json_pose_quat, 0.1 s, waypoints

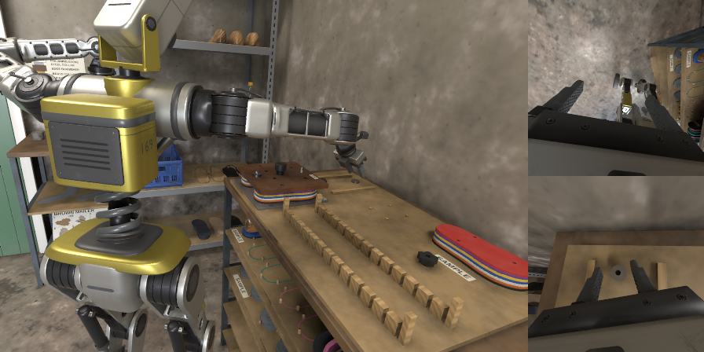R 578 -601 56, 46 -45 -77, -71 -71 0, 50. L 331 269 235, 0 0 -100, 0 -100 0, 110. Base. Camera -613 -384 439, 93 11 -35, 15 -99 7
{"right": {"position": [0.578, -0.601, 0.056], "rotation": [0.129, 0.868, -0.360, 0.316], "gripper": 0.050}, "left": {"position": [0.331, 0.269, 0.235], "rotation": [0.001, 1.000, 0.000, 0.000], "gripper": 0.110}, "base": [0.000, 0.000, 0.000]}

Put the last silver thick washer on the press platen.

{"right": {"position": [0.579, -0.601, 0.032], "rotation": [0.130, 0.867, -0.362, 0.316]}, "left": {"rotation": [0.000, 1.000, 0.002, 0.002]}}
